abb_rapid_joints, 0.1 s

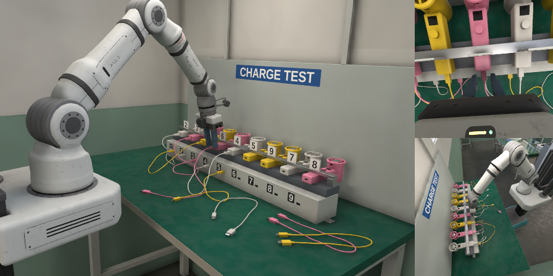R joints -7 42 91 -5 38 21, 688 63 130, 17 -4 -98, -18 -98 0, 30. Torso joints 533. Base. Camera -308 -822 472, 72 66 -23, 68 -73 2
MoveAbsJ [-6.8,42.3,90.5,-5.2,37.8,21.3], vmax, fine, tool0;
g_MoveTo 30.3;
Set_torso [533.4];
Set_base [0.0,0.0,0.0];

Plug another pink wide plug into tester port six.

MoveAbsJ [-6.8,39.6,93.9,-4.0,36.9,15.4], vmax, fine, tool0;
Set_base [0.1,0.0,0.0];
